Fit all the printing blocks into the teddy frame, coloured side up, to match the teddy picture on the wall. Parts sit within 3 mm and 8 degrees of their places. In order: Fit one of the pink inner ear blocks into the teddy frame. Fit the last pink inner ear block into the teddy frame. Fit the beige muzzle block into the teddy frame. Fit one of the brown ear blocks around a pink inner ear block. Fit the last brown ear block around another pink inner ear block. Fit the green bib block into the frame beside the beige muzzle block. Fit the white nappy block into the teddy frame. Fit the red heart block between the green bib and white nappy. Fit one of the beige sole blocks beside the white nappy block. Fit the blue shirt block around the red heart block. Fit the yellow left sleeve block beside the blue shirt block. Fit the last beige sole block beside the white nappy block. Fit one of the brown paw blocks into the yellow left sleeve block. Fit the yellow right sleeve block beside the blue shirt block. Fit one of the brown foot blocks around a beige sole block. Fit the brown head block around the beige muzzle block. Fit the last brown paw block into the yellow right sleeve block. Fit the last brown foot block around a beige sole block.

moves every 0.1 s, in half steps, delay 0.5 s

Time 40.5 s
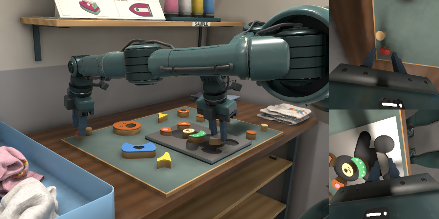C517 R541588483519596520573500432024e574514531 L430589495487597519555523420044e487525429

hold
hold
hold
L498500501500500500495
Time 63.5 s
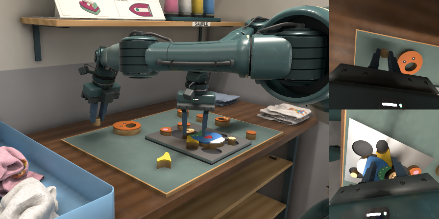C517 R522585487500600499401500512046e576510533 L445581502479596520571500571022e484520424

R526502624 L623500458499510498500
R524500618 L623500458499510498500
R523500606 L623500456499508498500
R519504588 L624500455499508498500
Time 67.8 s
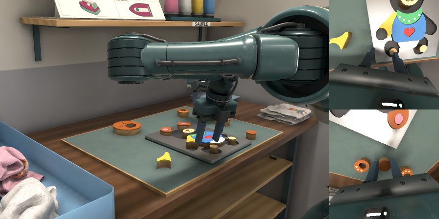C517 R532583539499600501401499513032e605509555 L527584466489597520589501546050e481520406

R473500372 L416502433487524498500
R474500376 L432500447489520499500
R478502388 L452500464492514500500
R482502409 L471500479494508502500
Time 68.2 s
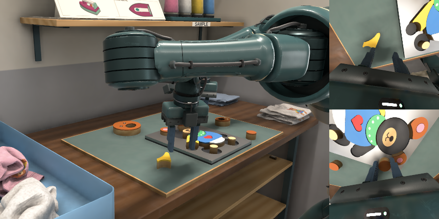C517 R527583513499600501401499513032e593508549 L507584450497599511595500530050e484516378

R486504439
R492504467
R498502486 L501500502500500500500
hold
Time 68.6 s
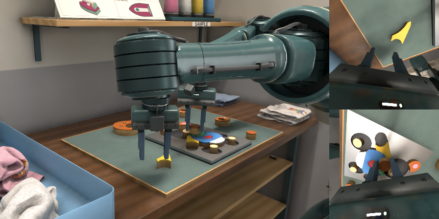C517 R522583486500600500401500513032e578509536 L491584437500600503599500514050e491516363

hold
hold
R499512498
R498524494501498502490
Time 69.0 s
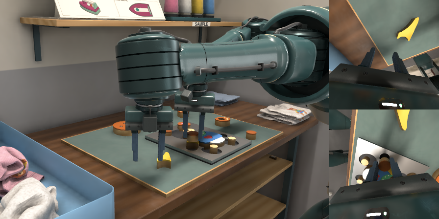C517 R520584474500600500401500513032e571510526 L489584435500600501599500512050e492516361

R499524498501498502490
R499518504500500500490
R500514506
R499512502
R500510500
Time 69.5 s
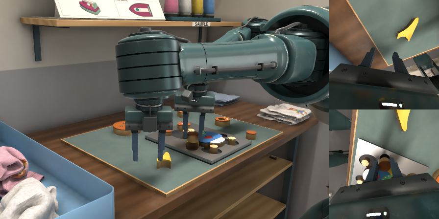C517 R520584474500600500401500513032e571510526 L489584435500600501599500512050e492516361

R500510500
R500510500
R500510500500500500510
R500506500500500500506
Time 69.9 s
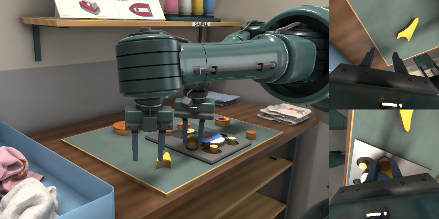C517 R520589474499600500401499512032e571513526 L489584435500600501599500512050e492516361

hold
hold
hold
hold
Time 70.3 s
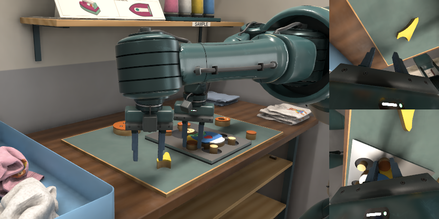C517 R520591474499600500401499513032e570514525 L489584435500600501599500512050e492516361

R500496500
R500490500
R500484500
R501476502500498500500 L505500503e495492506
R500470508500494500515 L509500510
R500476529500480500500 L518500520
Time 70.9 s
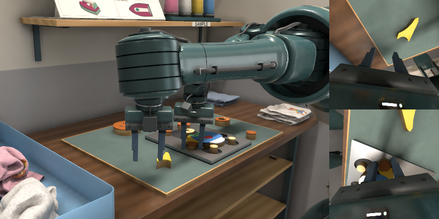C517 R520592474499600500401499513038e570514525 L489584435500600501599500512050e492516361

R501490552500466500528 L526500526
R500498577500448500500 L532500532
R499500598500432500512 L533500534
R501500612500422500500 L529502529
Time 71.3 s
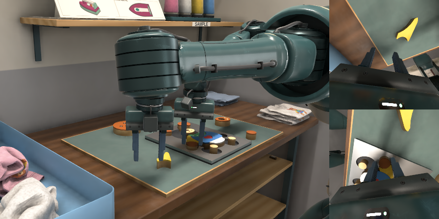C517 R520587475499600500401499511039e571511526 L489584436500600501599500512050e491514363

R501500616500420500500 L523506522
R500500615500420500500 L514514513
R500500615500420500500 L506518507
R500500615502420499500 L501512502
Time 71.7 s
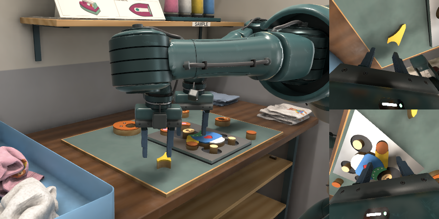C517 R519585487499600500402499481069e575511532 L495584442500600501599500512050e488515367

R501500616502418499500
R501500616500418500500
R501502616500418500500
R501500616501418502500
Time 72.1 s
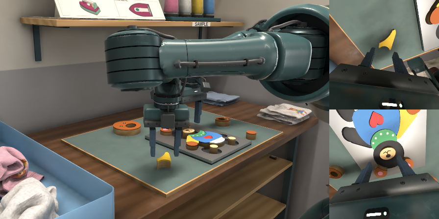C517 R519585512500600499428499430069e585512542 L499586446500600501599500512050e486515374

R501500612501420502500
R501500602502428501500
R499502588502438499500
R500508563502454499500
